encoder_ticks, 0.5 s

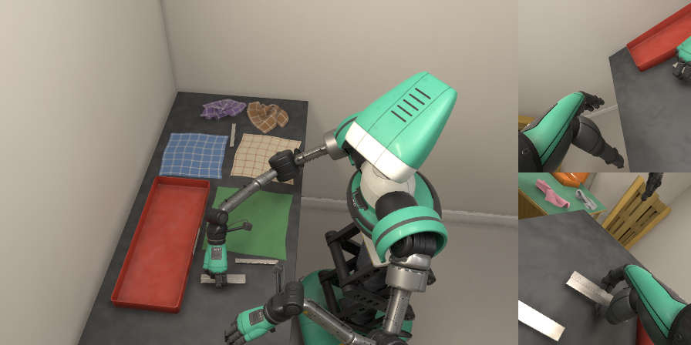R joints 63 11 -57 63 77 -65 -45, 558 59 873, 1 4 -100, 16 99 4, 26, tips 15 28 124, 24 69 125, 6 69 125, -10 43 56, -22 42 51. L joints 30 46 0 116 45 -96 19, 497 330 1033, 0 0 -100, -100 0 0, 96, tips 15 12 123, 21 -106 124, 4 -106 125, -13 -107 122, -28 -104 102. Torso joints 276. Base. Camera 551 836 2229, -10 -67 -74, -99 15 0
2762,2173,1395,2766,2924,1303,1538,26,15,28,124,24,69,125,6,69,125,-10,43,56,-22,42,51,2392,2575,2045,3373,2563,952,2266,96,15,12,123,21,-106,124,4,-106,125,-13,-107,122,-28,-104,102,276,0,0,2048

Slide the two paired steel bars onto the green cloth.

2748,2237,1401,2881,2882,1308,1664,11,19,60,111,22,50,119,6,57,119,-10,43,56,-21,42,51,2392,2575,2045,3375,2563,951,2267,96,15,12,123,21,-106,124,4,-106,125,-13,-107,122,-28,-104,102,276,0,0,2048
